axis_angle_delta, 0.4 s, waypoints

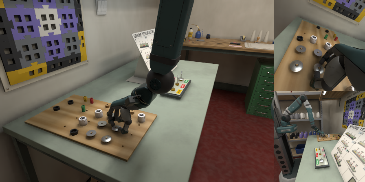R 549 -25 11, 14 27 -95, 88 -47 0, 14, tips 17 26 106, 17 66 108, 7 44 67. Base. Camera 316 395 375, 32 -85 -42, -93 -36 0

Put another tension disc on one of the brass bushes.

position: -0.3 -0.9 4.6; rotation: -0.28 0.81 -0.51 0.1; gripper: 0.9; thumb: 0.0 0.3 -0.1; index: 0.1 -0.4 -0.1; middle: 0.0 0.0 -0.1
base: 0.0 0.0 0.0
